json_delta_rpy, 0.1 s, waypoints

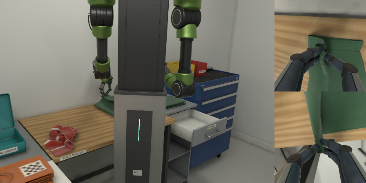R 288 8 1026, -5 14 -99, 58 -80 -14, 0, tips 0 -8 145, 12 7 147, -12 7 146. L 601 295 904, -15 19 -97, 63 -74 -24, 1, tips 0 14 145, 12 -4 146, -12 -4 146. Base. Camera -1296 -12 1497, 96 2 -28, 3 -100 3

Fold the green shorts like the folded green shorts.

{"right": {"position": {"x": 14.4, "y": -15.3, "z": -18.2}, "rotation": {"roll": -0.1, "pitch": 0.4, "yaw": 0.5}, "thumb": {"thumb_x": 0.0, "thumb_y": 22.5, "thumb_z": -13.0}, "index": {"index_x": 0.0, "index_y": -18.9, "index_z": -9.4}, "middle": {"middle_x": 0.0, "middle_y": -16.7, "middle_z": -8.2}}, "left": {"position": {"x": 2.8, "y": -4.2, "z": -6.7}, "rotation": {"roll": 0.8, "pitch": -0.1, "yaw": -0.4}, "thumb": {"thumb_x": 0.0, "thumb_y": -22.7, "thumb_z": -11.6}, "index": {"index_x": 0.0, "index_y": 16.8, "index_z": -9.3}, "middle": {"middle_x": 0.0, "middle_y": 16.6, "middle_z": -8.7}}, "base": {"forward": 0.2, "left": -0.1, "turn_left": 0.0}}
